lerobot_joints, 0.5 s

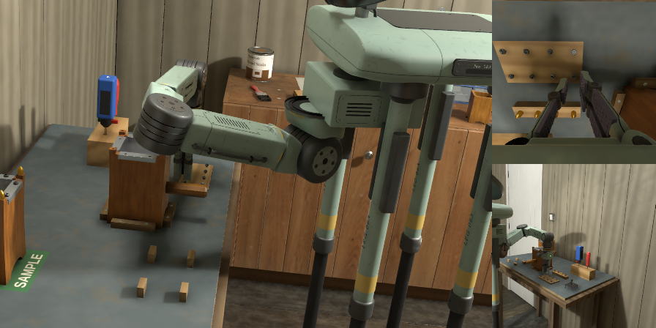R joints -22 105 80 134 72 87 83, 455 -246 61, 0 0 -100, 25 97 0, 20. Torso joints 618. Base. Camera 743 1423 816, -24 -89 -39, -97 21 10
{"j1.pos": -22.4, "j2.pos": 104.5, "j3.pos": 79.6, "j4.pos": 133.7, "j5.pos": 72.4, "j6.pos": 87.4, "j7.pos": 82.6, "grip.pos": 17, "t1.pos": 618.2, "forward.pos": 0.0, "left.pos": 0.0, "turn_left.pos": 0.0}

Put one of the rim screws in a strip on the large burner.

{"j1.pos": -22.1, "j2.pos": 103.7, "j3.pos": 81.6, "j4.pos": 134.1, "j5.pos": 74.4, "j6.pos": 86.3, "j7.pos": 82.2, "grip.pos": 17, "t1.pos": 618.2, "forward.pos": 0.1, "left.pos": 0.0, "turn_left.pos": 0.0}
